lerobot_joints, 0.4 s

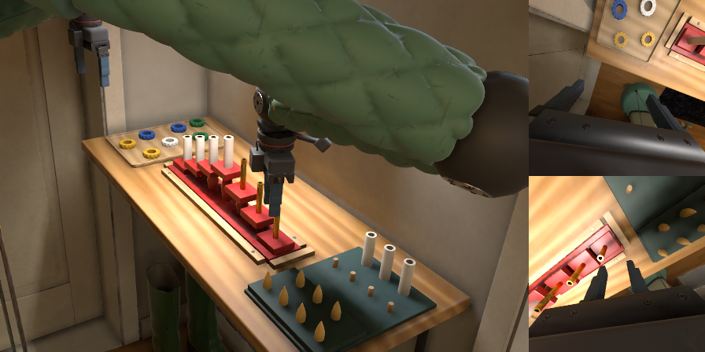R joints 55 54 -87 116 -120 76 -76, 598 -241 126, 0 0 -100, -64 -77 0, 35. L joints 17 42 -20 114 48 -110 23, 649 357 222, 0 0 -100, -17 -99 0, 110. Torso joints 923. Base. Camera -170 -800 684, 71 53 -47, 62 -78 5
{"right_j1.pos": 55.0, "right_j2.pos": 54.4, "right_j3.pos": -87.3, "right_j4.pos": 115.5, "right_j5.pos": -120.2, "right_j6.pos": 75.6, "right_j7.pos": -75.8, "right_grip.pos": 32, "left_j1.pos": 17.0, "left_j2.pos": 41.6, "left_j3.pos": -20.3, "left_j4.pos": 114.0, "left_j5.pos": 47.6, "left_j6.pos": -109.9, "left_j7.pos": 22.9, "left_grip.pos": 100, "t1.pos": 923.4, "forward.pos": 0.0, "left.pos": 0.0, "turn_left.pos": 0.0}

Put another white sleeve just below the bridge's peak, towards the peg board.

{"right_j1.pos": 55.6, "right_j2.pos": 59.3, "right_j3.pos": -87.6, "right_j4.pos": 108.6, "right_j5.pos": -116.4, "right_j6.pos": 70.0, "right_j7.pos": -86.6, "right_grip.pos": 32, "left_j1.pos": 17.1, "left_j2.pos": 41.5, "left_j3.pos": -20.3, "left_j4.pos": 114.0, "left_j5.pos": 47.7, "left_j6.pos": -110.0, "left_j7.pos": 22.9, "left_grip.pos": 100, "t1.pos": 922.5, "forward.pos": -0.1, "left.pos": -0.2, "turn_left.pos": 0.0}
